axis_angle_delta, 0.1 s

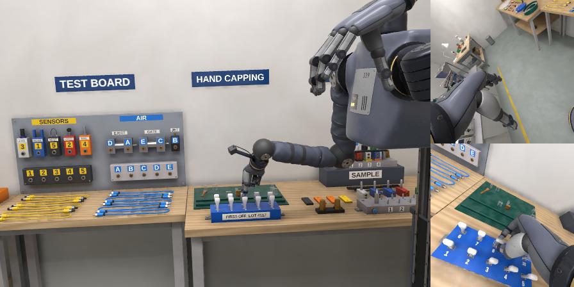R 385 -406 78, 24 -3 -97, -3 -100 2, 1, tips 15 34 124, 16 57 126, 7 45 63, -10 42 56, -22 42 51. L 291 365 485, 0 0 -100, -100 0 0, 96, tips 15 12 123, 21 -106 124, 4 -106 125, -13 -107 122, -28 -104 102. Base. Camera 539 986 505, -4 -99 -17, -100 4 -4

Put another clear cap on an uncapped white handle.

right position: 0.0 0.0 0.0; rotation: -0.80 -0.60 0.03 0.4; gripper: 0.0; thumb: 0.0 0.1 -0.1; index: 0.0 -0.1 0.0; middle: 0.0 -0.1 0.0; ring: 0.0 0.0 0.0; little: 0.1 -0.1 0.0
left position: 0.0 0.0 0.0
base: 0.0 0.0 0.0
